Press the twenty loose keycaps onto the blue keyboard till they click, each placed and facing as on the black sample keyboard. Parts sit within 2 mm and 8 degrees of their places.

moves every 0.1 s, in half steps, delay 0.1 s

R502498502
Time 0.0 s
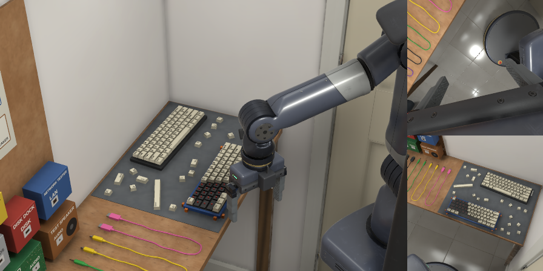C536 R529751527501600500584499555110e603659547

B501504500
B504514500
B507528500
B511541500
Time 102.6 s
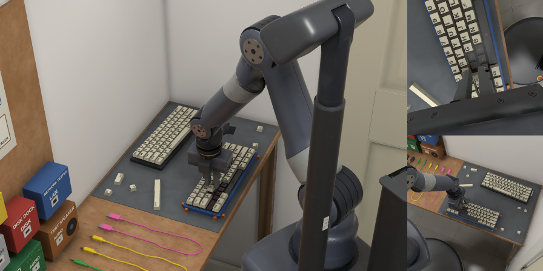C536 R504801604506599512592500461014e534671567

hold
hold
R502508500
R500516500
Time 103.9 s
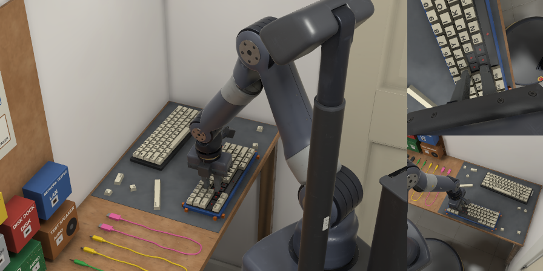C536 R504803604506599512592500460021e532673569

R502494500
R502490498
R502490498
hold
hold
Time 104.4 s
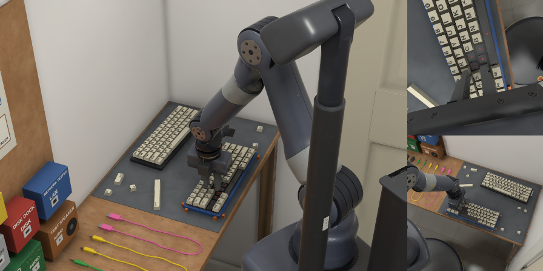C536 R504802604506599512592500460021e533672568

R502498500500500500479
hold
hold
hold
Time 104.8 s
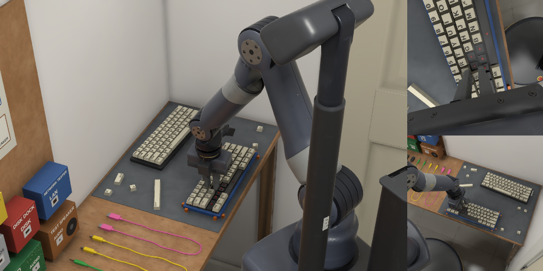C536 R504802604506599512592499460010e533672568

hold
hold
R502500500
R502506500
R502510500
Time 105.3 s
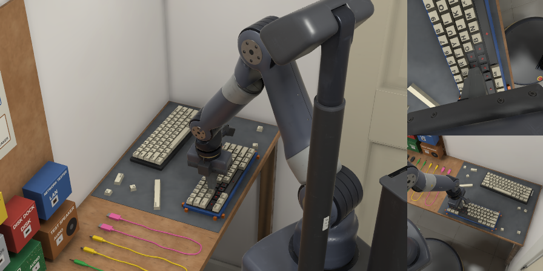C536 R504802604506599512592500461000e533672568

R500508500
R500502500500502500500
R502502500500506500500
R502502500500512500500
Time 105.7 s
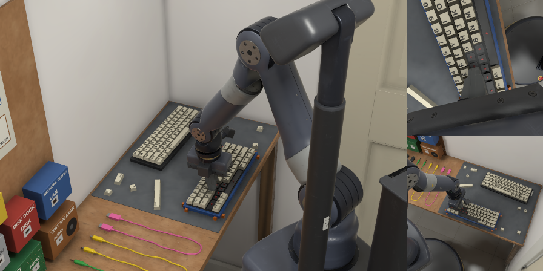C536 R504803604506599512591499459000e532673569

R502502500500516500500
R502502500500514500500
R502502500500508500500
hold
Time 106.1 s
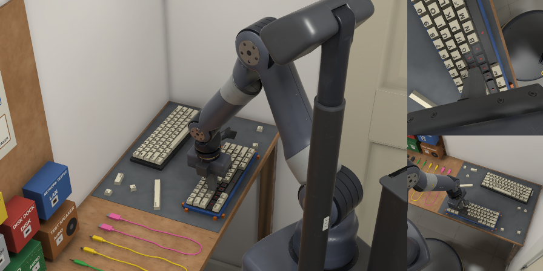C536 R504803604508599512587499451000e532673569

R502498500
R502494500500500500521
R502492500
hold
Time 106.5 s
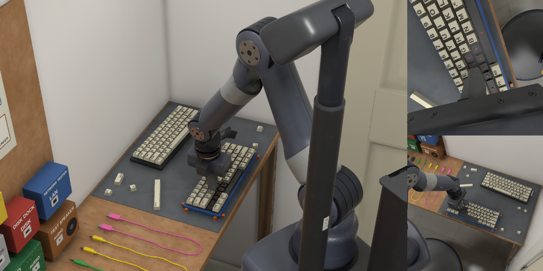C536 R504803604508599511587499450002e532673569

hold
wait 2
R500498500
hold
hold
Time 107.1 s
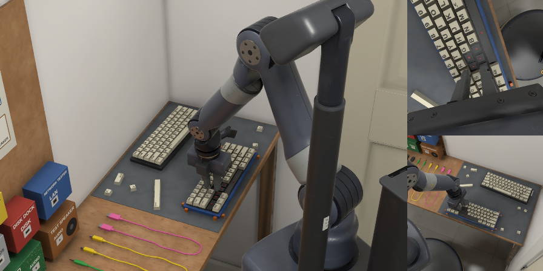C536 R504802604508599511587499450021e533672568

R502498500500500502479
hold
R502498500
hold
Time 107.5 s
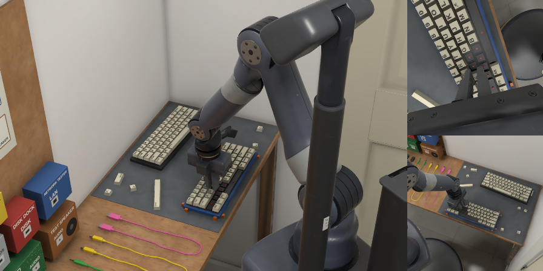C536 R504802604507599512587500450006e533672568

hold
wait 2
R502506500
R502514500
R502522500
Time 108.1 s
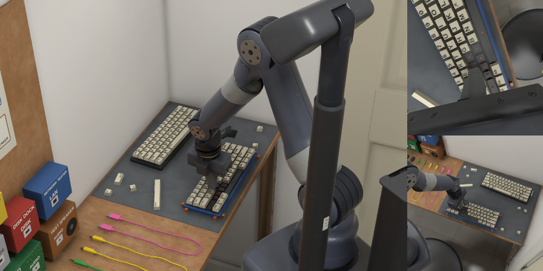C536 R504802604507599512587500450000e533672568

R502526498
R502528500
hold
hold
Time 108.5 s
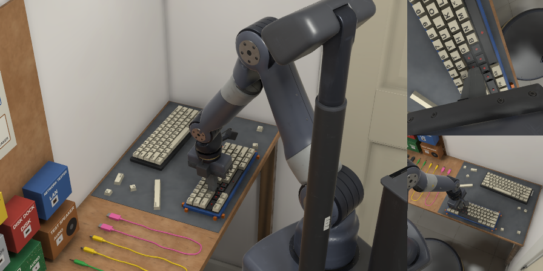C536 R504804604506599512587500450000e532673569

hold
R502506500500502498528
R503484504
R511468523502498500500
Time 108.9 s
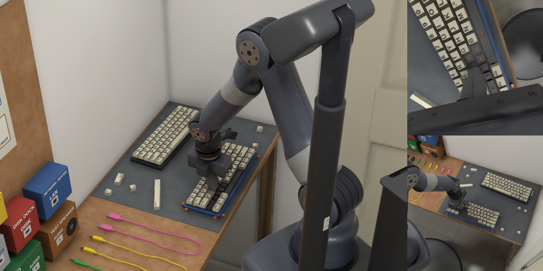C536 R504803604507599511586499450005e532673569

R524458547502496500500
R538472576502494500500
R547490597504492497500
R553498608504492497500
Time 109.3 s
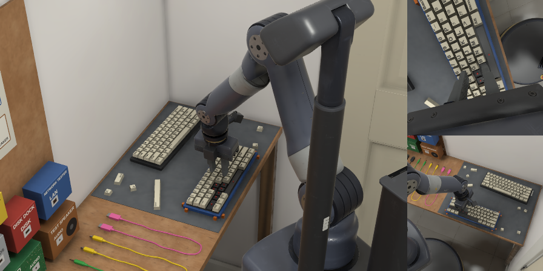C536 R510797616507599513588500453028e538671570

R553498612506492497500
R555498610506492497500
R552500606504492497500
R553500610506492499500
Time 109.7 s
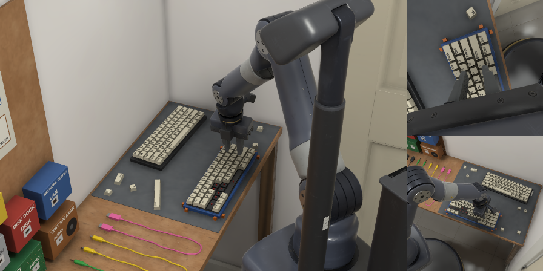C536 R521797640508598516591499458028e543675581

R553500610506492499500
R553502608506492497500
R553508608506492497500
R550520604506492497500
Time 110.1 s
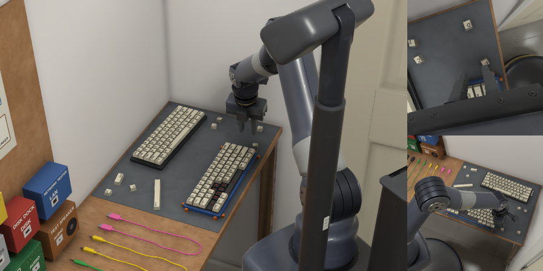C536 R532797664508598519593499464028e548682593

R545530595504492499500
R536532574504494499500
R524528547504496499500
R511520523
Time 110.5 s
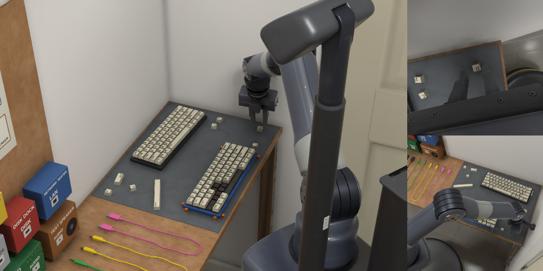C536 R541803682508597522595500469028e552693605

R503512508
hold
hold
hold
hold
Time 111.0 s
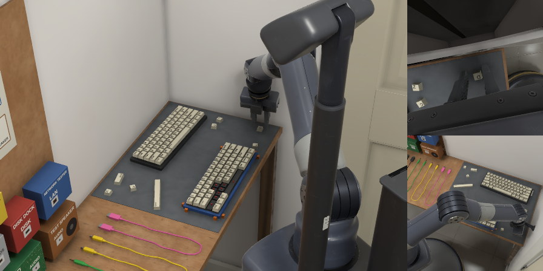C536 R541806684508597523595500469028e553696608

hold
R499498496
hold
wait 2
R502508500
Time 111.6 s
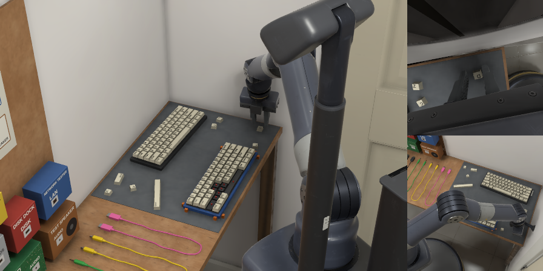C536 R541806684508597523595500469028e553696607

R502516500500500500484
R502514500
R502504498
hold
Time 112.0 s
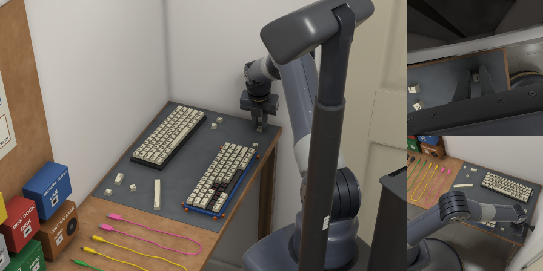C536 R541808684508597523595500469015e552698609

R502498498500500500496
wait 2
R500482498
R499464494500504500500
R490454473500516500500
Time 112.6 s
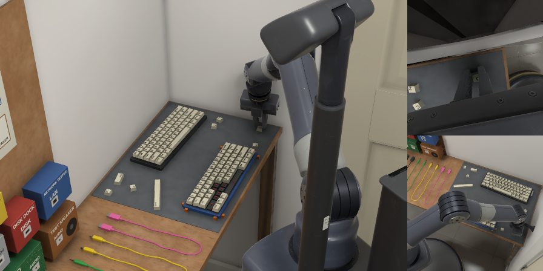C536 R541807684508597522595500469014e553697608

R478454444500532500500
R462460412500552500500
R453468387500568500500
R449476374500576500500
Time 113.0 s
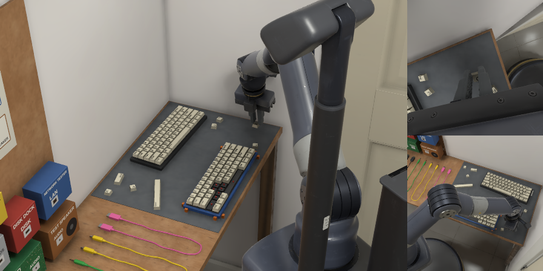C536 R537798673513597520585500448014e549688600

R446484370498578500500
R447494374498576500500
R444498370498578500500
R445500372498576500500
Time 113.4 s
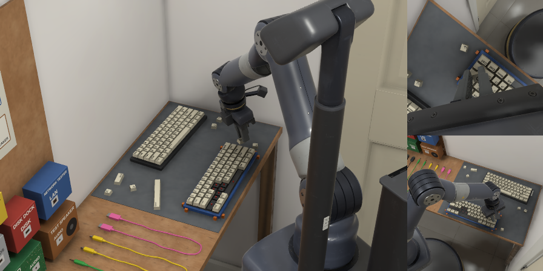C536 R526795646522597511544500410014e542679587

R442500370500578500500
R443504374500576502500
R448508384498570502500
R460516411498554502500
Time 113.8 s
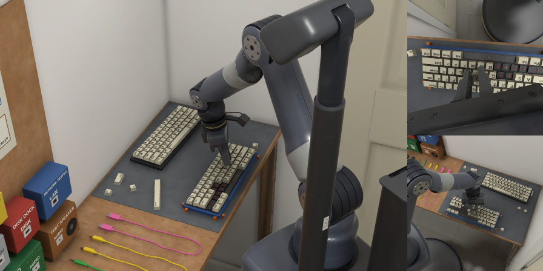C536 R514795619525597498489501401014e535676577

R472524441498536500500
R486522472498518500500
R497514490
R502506498500502502500
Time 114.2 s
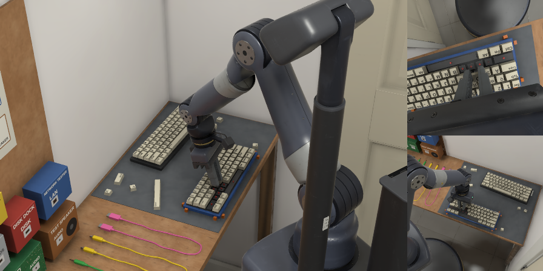C536 R507799605523597491461501408014e531676574

hold
hold
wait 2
R502498502
hold
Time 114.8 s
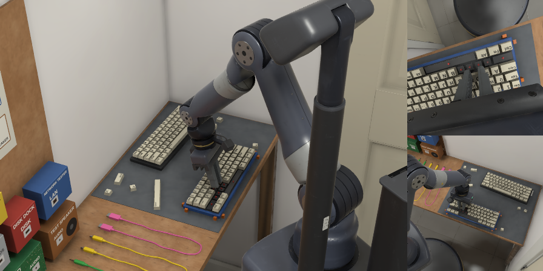C536 R507800605523597491460500408014e530677574

R502500502
hold
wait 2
R502506500
R502514498500502500500
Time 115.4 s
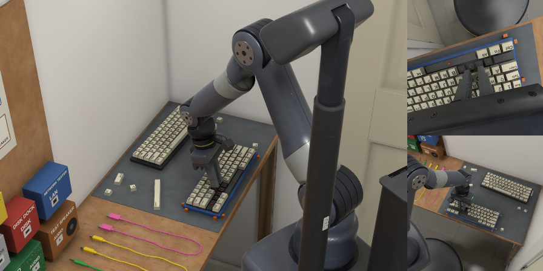C536 R507800605523597491460500408014e530677575

R502514498
R502508500
hold
R502500500500500500510
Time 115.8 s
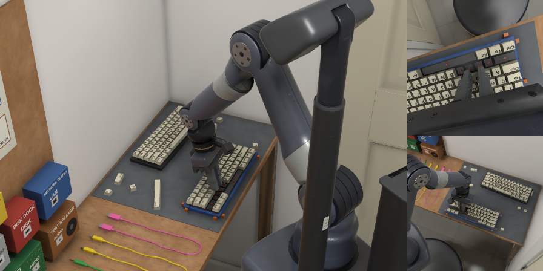C536 R507803605523597490460500409014e529678576

R502498500500500500507
hold
hold
hold
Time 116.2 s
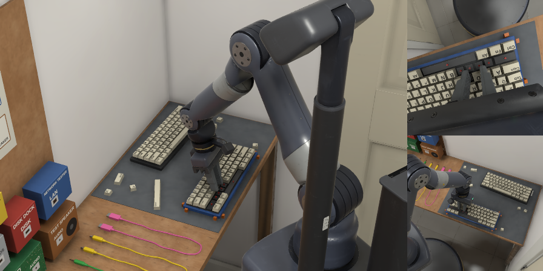C536 R507803605523597490460500409021e529678576

hold
R500494500503500506500
R500490500505500509500
R502490500506500511500
R502494500506500513500
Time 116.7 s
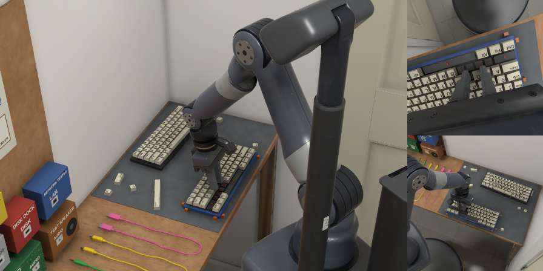C536 R507802605518598493460501409021e531677575

hold
hold
hold
R502500500500500500479
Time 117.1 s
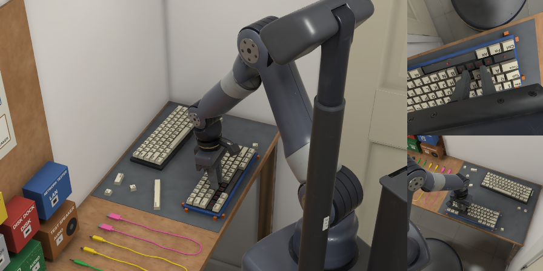C536 R507801605514599495460500409021e533675573

hold
hold
hold
hold
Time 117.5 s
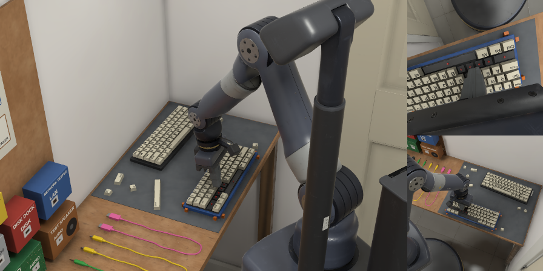C536 R507801605514599495460501409000e533675574

hold
R500502500
R500510500
R502518500
R502524498
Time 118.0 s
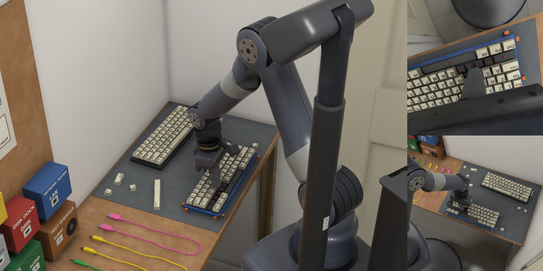C536 R507802605514599495460501409000e532675574

R502524498
R502524498
hold
hold
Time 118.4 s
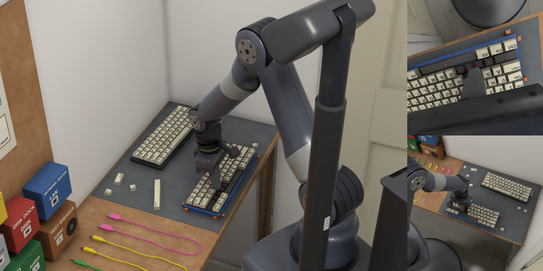C536 R507804605513599495460501409000e532676575

R504502497498500500528
R504482499498496500500
R510468511500480500500
R516460526500460500500
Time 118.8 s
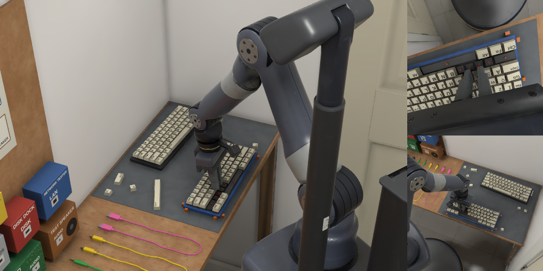C536 R507801605513599495462500407017e533675574

R524474541500436500500
R529490553500416498500
R530498559500408500500
R530500559500406500500
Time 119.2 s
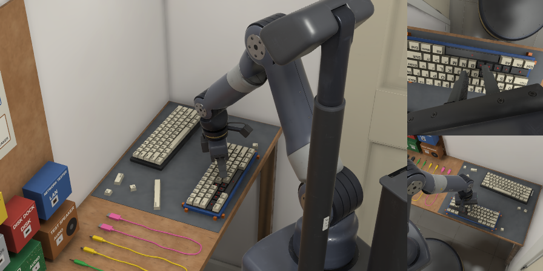C536 R512797615514599502513500401028e537673574

R528500557502406500500
R526500557502406500500
R526498555500406500500
R526498555500406500500
